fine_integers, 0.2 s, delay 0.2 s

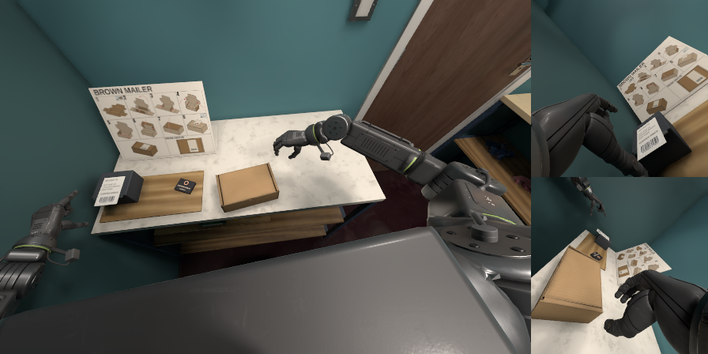R 485 -151 167, 9 22 -97, 38 89 24, 36, tips 12 15 104, 18 63 105, 3 64 105, -11 64 102, -23 66 92. L 402 490 171, 61 2 -79, -79 -2 -61, 61, tips 12 10 103, 13 -89 104, 5 -37 64, -8 -34 58, -18 -33 54. Base. Camera 118 -12 670, 50 -10 -86, -19 -98 0
48456,-15148,16653,6164,30092,3670,3591,1231,1507,10437,1790,6337,10514,348,6380,10537,-1060,6381,10228,-2324,6591,9186,40164,48969,17119,-18653,18070,-6191,6067,1218,1020,10313,1313,-8913,10380,510,-3700,6350,-818,-3357,5752,-1817,-3314,5378,0,0,0

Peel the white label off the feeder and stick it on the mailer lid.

48453,-15150,16655,6163,30088,3684,3594,1220,1521,10437,1795,6343,10512,337,6371,10561,-1058,6383,10208,-2330,6640,9152,40325,49153,14811,-17707,17336,-6970,4007,1223,-632,10421,1208,-7743,10504,518,-3691,6261,-820,-3371,5547,-1796,-3294,5021,6,-12,0
